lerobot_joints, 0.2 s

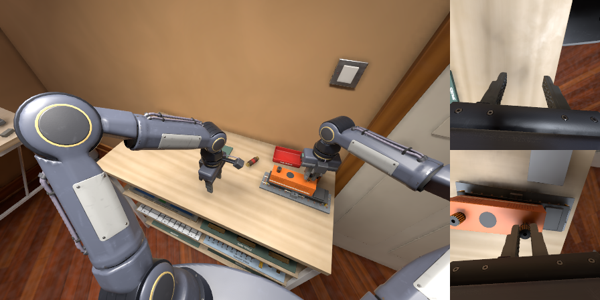R joints 28 47 58 87 -58 81 -141, 515 -187 126, 0 0 -100, 3 -100 0, 16. L joints 5 25 23 110 -34 58 -62, 410 151 116, 0 0 -100, -98 19 0, 57. Torso joints 448. Base. Camera 51 20 682, 67 17 -72, 25 -97 0
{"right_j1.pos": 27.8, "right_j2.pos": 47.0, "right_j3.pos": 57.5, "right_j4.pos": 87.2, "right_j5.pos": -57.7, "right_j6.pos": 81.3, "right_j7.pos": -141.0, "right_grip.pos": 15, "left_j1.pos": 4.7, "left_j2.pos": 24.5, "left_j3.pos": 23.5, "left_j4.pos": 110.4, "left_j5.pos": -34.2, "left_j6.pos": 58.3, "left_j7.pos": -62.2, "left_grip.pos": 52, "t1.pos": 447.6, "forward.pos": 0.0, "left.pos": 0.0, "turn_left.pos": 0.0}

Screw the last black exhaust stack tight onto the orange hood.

{"right_j1.pos": 27.9, "right_j2.pos": 47.4, "right_j3.pos": 57.1, "right_j4.pos": 87.6, "right_j5.pos": -58.1, "right_j6.pos": 80.6, "right_j7.pos": -140.7, "right_grip.pos": 8, "left_j1.pos": 4.7, "left_j2.pos": 24.5, "left_j3.pos": 23.5, "left_j4.pos": 110.4, "left_j5.pos": -34.2, "left_j6.pos": 58.3, "left_j7.pos": -62.2, "left_grip.pos": 52, "t1.pos": 447.6, "forward.pos": 0.0, "left.pos": 0.0, "turn_left.pos": 0.0}
